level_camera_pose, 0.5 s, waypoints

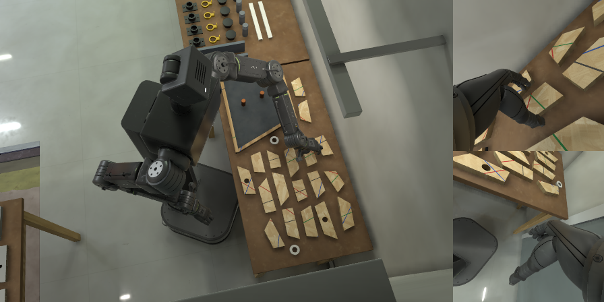R -156 1553 346, -31 95 11, 89 32 -31, 81, tips 13 -10 103, 18 89 104, 3 90 105, -11 90 102, -24 88 86. L 344 1599 631, 0 100 0, -98 0 -18, 67, tips 13 1 104, 20 -79 106, 5 -79 105, -8 -34 55, -18 -33 50. Base. Camera 1645, -2 93 38, 100 3 0
R461888337469595511589532469081t500500500i500500500m500500500r500500500l500500500 L586900408500600500402500482067t500500500i500500500m500500500r500500500l500500500 B500500500

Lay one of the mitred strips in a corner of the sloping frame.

R461888337470595510589532469081 L587910409500600500402500481067m500499500r500500501
